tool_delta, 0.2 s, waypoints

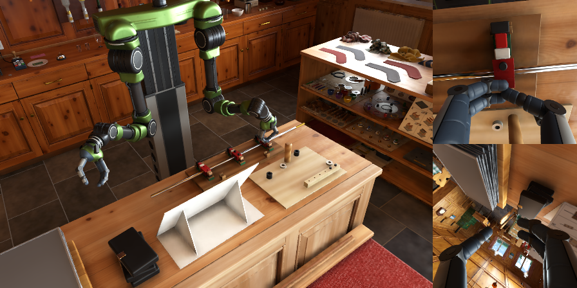R -510 822 947, 16 55 -82, 61 60 52, 41, tips 0 -30 145, 12 29 147, -12 29 147. L 212 1034 1457, 1 100 0, 91 -1 41, 0, tips 0 4 126, 12 -4 129, -12 -4 130. Base. Camera 1967, -3 58 81, 100 6 0

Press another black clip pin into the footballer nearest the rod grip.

R500500500500500500500t500499500i500500501m500500500 L500500516500500500500t500501502i500500501m500501499 B500500500
